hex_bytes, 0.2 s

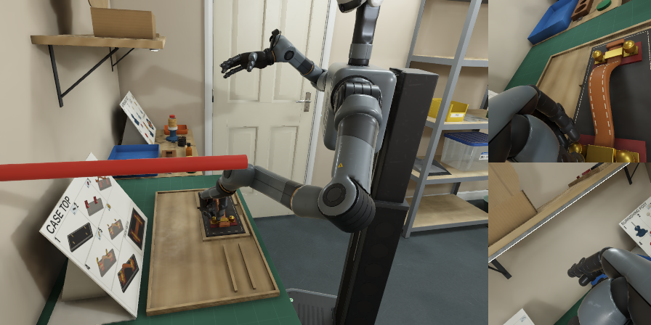R -24 111 1180, -50 40 -77, -82 5 57, 96, tips 17 -13 122, 29 106 123, 6 107 125, -18 107 121. L -73 563 880, 1 100 -1, 80 -1 -60, 13, tips 17 -32 124, 25 -62 125, 6 -62 125, -13 -41 67. Base. Camera 1440, 2 38 92, 100 -5 0

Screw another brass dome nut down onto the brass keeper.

80080080080080080000080080080080080080080080080080080080080B7FE811800808818EFC8007A88008028477FD80083B801800800800800800800
